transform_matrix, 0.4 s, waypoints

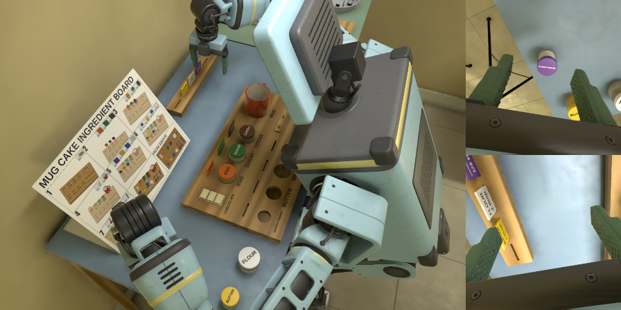R 572 -205 137, -1 0 -100, -100 0 1, 98. L 413 447 146, 0 0 -100, -59 -81 0, 64. Base. Camera 143 640 941, 22 -54 -81, -93 -37 -1
right matrix: 0.001 -1.000 -0.006 0.572 -1.000 -0.001 0.004 -0.205 -0.004 0.006 -1.000 0.137; gripper: 0.098
left matrix: 0.810 -0.586 -0.002 0.413 -0.586 -0.810 0.004 0.447 -0.004 -0.002 -1.000 0.146; gripper: 0.064
base: 0.000 0.000 0.000

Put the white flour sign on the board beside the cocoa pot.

right matrix: 0.012 -1.000 0.006 0.659 -1.000 -0.012 0.000 -0.220 0.000 -0.006 -1.000 0.099
left matrix: 0.810 -0.586 -0.002 0.413 -0.586 -0.810 0.003 0.447 -0.004 -0.001 -1.000 0.146
